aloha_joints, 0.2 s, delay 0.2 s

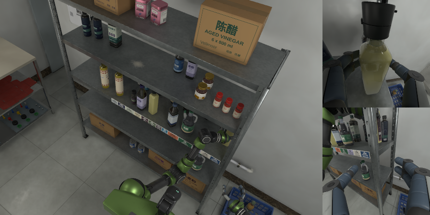R joints 36 24 138 106 -99 75, 504 -238 978, 85 53 -9, 53 -85 0, 83, tips 0 -51 146, 12 50 147, -12 50 147. L joints -18 65 89 35 -80 85, 793 -68 1124, 94 -21 -26, -22 -98 0, 52, tips 0 30 144, 12 -40 146, -12 -39 146. Torso joints 272. Base. Camera -371 -145 2442, 59 32 -74, 55 -83 8
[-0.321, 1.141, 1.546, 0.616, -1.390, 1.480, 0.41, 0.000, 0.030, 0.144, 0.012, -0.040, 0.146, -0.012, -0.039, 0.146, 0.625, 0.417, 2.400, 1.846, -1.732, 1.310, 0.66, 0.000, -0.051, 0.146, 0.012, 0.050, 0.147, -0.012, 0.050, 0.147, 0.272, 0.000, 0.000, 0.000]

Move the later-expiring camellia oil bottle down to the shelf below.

[-0.324, 1.119, 1.621, 0.608, -1.432, 1.510, 0.30, 0.000, -0.006, 0.128, 0.012, -0.005, 0.137, -0.012, -0.004, 0.136, 0.626, 0.416, 2.402, 1.847, -1.732, 1.310, 0.66, 0.000, -0.051, 0.146, 0.012, 0.050, 0.147, -0.012, 0.050, 0.147, 0.272, 0.000, 0.000, 0.000]
